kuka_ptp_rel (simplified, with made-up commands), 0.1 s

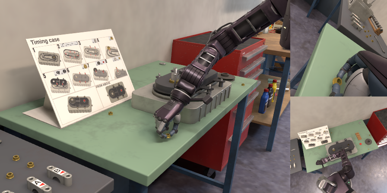R joints 47 24 -93 97 27 -44 35, 398 68 13, 0 0 -100, 57 82 0, 5, tips 15 26 90, 15 50 92, 5 37 56, -8 34 51, -18 33 46. Torso joints 821. Base. Camera 238 950 455, 25 -91 -33, -96 -28 7

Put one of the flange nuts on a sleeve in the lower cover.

PTP_REL {A1 1.61, A2 4.30, A3 -0.98, A4 3.80, A5 2.17, A6 1.31, A7 -2.41}
GRIP(0.0)
SET_middle({middle_x 0.0, middle_y 0.0, middle_z -1.6})
SET_ring({ring_x 0.1, ring_y -0.1, ring_z -1.0})
